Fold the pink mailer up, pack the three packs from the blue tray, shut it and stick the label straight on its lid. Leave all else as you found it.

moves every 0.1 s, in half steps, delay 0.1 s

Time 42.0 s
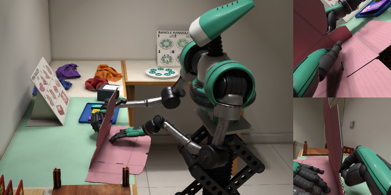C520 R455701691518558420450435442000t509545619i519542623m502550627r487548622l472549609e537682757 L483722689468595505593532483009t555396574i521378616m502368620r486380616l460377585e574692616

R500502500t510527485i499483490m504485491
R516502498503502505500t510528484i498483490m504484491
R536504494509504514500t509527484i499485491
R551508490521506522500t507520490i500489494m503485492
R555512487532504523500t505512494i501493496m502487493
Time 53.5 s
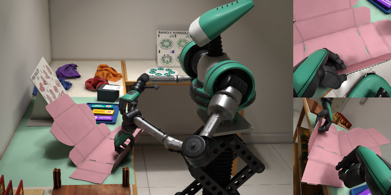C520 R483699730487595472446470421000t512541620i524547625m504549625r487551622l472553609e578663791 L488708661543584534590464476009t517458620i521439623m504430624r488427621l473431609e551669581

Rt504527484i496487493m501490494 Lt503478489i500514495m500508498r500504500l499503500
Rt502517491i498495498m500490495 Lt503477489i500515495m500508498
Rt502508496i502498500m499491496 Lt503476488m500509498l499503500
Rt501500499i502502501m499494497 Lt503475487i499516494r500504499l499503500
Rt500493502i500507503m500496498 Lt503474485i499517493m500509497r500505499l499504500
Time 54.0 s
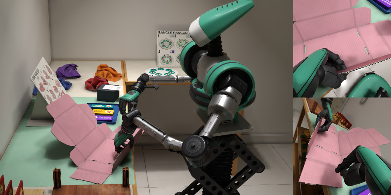C520 R483699730487595472446470421000t511547618i523541622m504552626r487551622l472553609e578663791 L488708661543584534590464475005t517457620i521441623m505433624r488430621l472433609e551669581

Rt500491503i500508503m500497499 Lt504473485i499518493m500510497
Rm500498499 Lt504472484l500504499
Rt500494502 L506512499501500496500
L505510497505500495500t504471483i497517493r500503500
R492498500498502498500t502514495i499493497m500495498 L505506497509500494500
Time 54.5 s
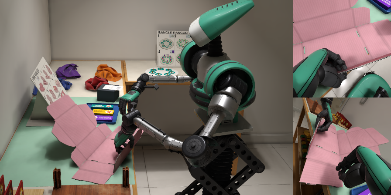C520 R483699730487595472446470421000t511538620i523548625m504550625r487551622l472553609e578663791 L488708661544583535590464474003t518457620i523443623m505435624r488433621l473436609e551669581

R478498501491504498500t505529486i498484492m501491495 L503504497511498493500t504470483i496518492m499509497l499502500
R465498500485506495500t506535481i497482490m501489494 L502502498509498496500
R461498501482508494500t505525487i499488493m501491495 L502498498t504470482i498520491r500503499
R461498501482508494500t505515492i502494497m500492496 L502500500
R461498501483508496500t503507496i503498500m499494497 L499500506500494498500
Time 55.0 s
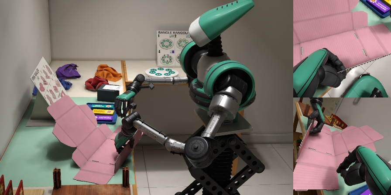C520 R476698729489592464441464427000t510547619i519543622m505552626r487551622l472553609e574665790 L489708661545580540589464472002t516456621i519442624m504436624r488435621l472437609e554669580

R463498500483508496500t502499500i502503502m499496498 L499500513500490498500t507470482i500521491l500502500
R461498501483508496500t500491502i500509503m499498499 L500500516500488498500e495500503
R461498501483508496500 L500502516500490500500
R461498501485508495500i500505502 L498500517500490500500t505469481i496521490m500508498l498502500
R464498502485508495500t501503500i499498500m501497499 L498500517500490500500
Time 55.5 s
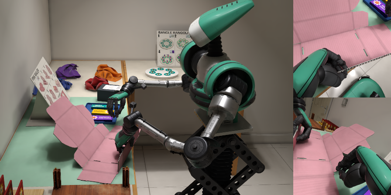C520 R466698728491586451435457437000t511540620i523549625m503551626r487551622l472553609e567670787 L488708664542580544591464479001t519456621i524443624m504437624r488435621l473438609e553670580

R464498502482506494500t503521492i498487495m501493497 L500500516500488498500
R471498500485506495500t506534482i497479489m501489494 L500502516500488500500i498522490r500501500l500503500
R485500499t505529484i497484491m501490494 L499502515500490500500
Rt504518490i498494496m502491494 L499500515500490500500
Rt502508496i501497499m503493496 L501500514500490498500m501506498r500503499l501504499
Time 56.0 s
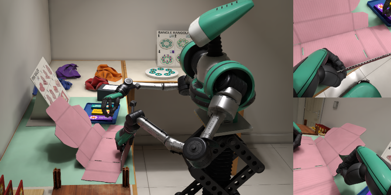C520 R460697728492581442431454445000t511550618i519541622m503553627r487551622l472553609e561673783 L487708668537580547593465487000t516456621i518443624m503438624r488436621l471438610e553671583

Rt503500499i504501501m500492496 L501502514500492498500
Rt502492503i505506503m500494498
Rt500489503i502507502m500496498 Lt508468480i502522489r500502500
hold
hold
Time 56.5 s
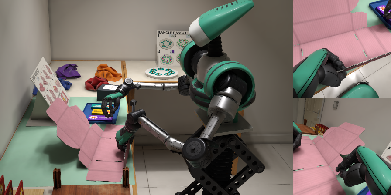C520 R460697728492581442431454445000t511543619i523545624m504551626r487551622l472553609e561673783 L487708670535580549593465491000t517456621i519443624m504439624r488437620l471439609e553672584

Rm500498499
Rt502506499i499500500m500497499
Rt504522491i499492496m501493496
R500498502t506534482i498484492m501489494
Rt505526487i497488494m501491495
Rt503514493i499496498m501491496
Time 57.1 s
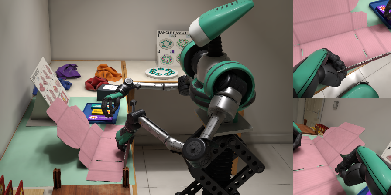C520 R460697728492581442431454445000t512547619i523541622m504551626r487551622l472553609e561673783 L487708670535580549593465491000t517456621i520443624m504439624r488437621l471440609e553672584

Rt503506497i502499500m502493497
Rt502498500i502504501m501495497
R496500499t500491502i500508503m500497498 L500500500500498500500
R477506499497496503500m500497499 L500500500500492500500
R454510498493494504500t500493502 L502500500500488498500
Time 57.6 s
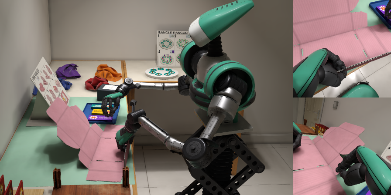C520 R460697728492581442431454445000t511545619i522544623m504551626r487551622l472553609e561673783 L487708670534580549593465491000t517456621i520443624m504439624r488437621l471440609e553672584

R440514497491492504500i501502501 L502500500500486498500t507468479i499522489m500504498r500502500
R436512496493492504500t500505499i500497499m501497498 L502500500500486498500
R436514496493492504500t502521491i498488495m501493496 L502502500500486498500
R438514498491494504500t504534481i497480490m501489494 L502502500500486498500m500504499r500503499
R440516497491494506500t503525486i496487493m500491495 L502502502500490498500
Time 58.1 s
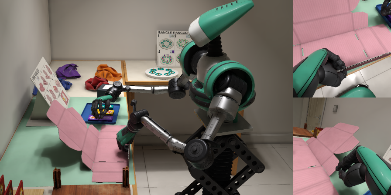C520 R446700726494577436436448444000t512543620i524546624m504549625r487551622l472553609e545676775 L487708670529580552594465501000t518456621i522443624m504439624r488437621l472439609e555673584

R439518495493494506500t502515492i499496498m500492496 L502504502
R439520494493492506500t502506496i502500500m501493496 L500508500
R443520493493492504500t501498501i502504502m502495498
R464514496t499491503i500508504m502497499 L502508500
R485508499
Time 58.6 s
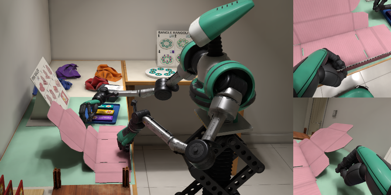C520 R431704724496571429442441444000t511546618i523542623m503552626r487551622l472553609e526672763 L487708671527580554594465505000t518456621i522443624m504439624r488438621l472440609e555674584

L502508500
hold
Ri500501500m500499499
R495510487500500500500t500506498i499497499m500497498 L502510500
R485526462t502522490i498489495m500493496 L502512500
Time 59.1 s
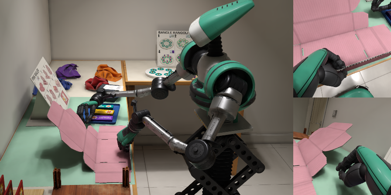C520 R430705724496571429442441444000t510539621i522546624m504550625r487551622l472553609e523671761 L487708671527580554594465505000t518456621i522443624m504439624r488438621l472440609e556674584

R484532438500494500500t503527487i498487494m501492495 L502514500
R490524428500490500500t502516493i498494497m501494497
R511506442500490500500t501504498i499502501m501495497
R540486470500494500500t500495501i501506502m499496498e548532522
R565474497500500498500t500492502i501507503m499498499 L504512501t506468480i498523488m500502499
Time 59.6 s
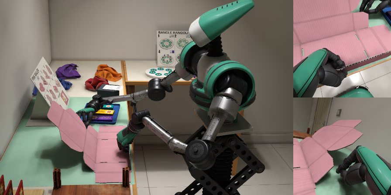C520 R430710710500570429446440441000t510546619i521542622m504552626r487551622l472553609e522673756 L487708670526580554594465505000t519455621i522443624m504440624r488439620l473440609e556674584

R576470511498506490500
R577476507496514482500
R578478492494520473500
R573480471494528464500t502514495i499493497m501495497
R561484455493536459500t505529486i498484492m501491495
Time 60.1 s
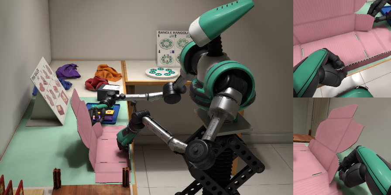C520 R447704711501570429435447446000t510539621i522548625m504551625r487551622l472553609e542679768 L487708671526580554594466505000t519455621i520443624m504439624r487439620l472440609e556674584

R547490446493544459500t506535480i497481489m501488493
R532494443491548461500t505524487i499487493m501490495e552490529
R522494444491550463500t504514493i500495498m500491496e543508498
R514496445490552467500t503506497i502501501m497492497e543536455
R504496446489556472500t502498500i503504502m499495498e546560407
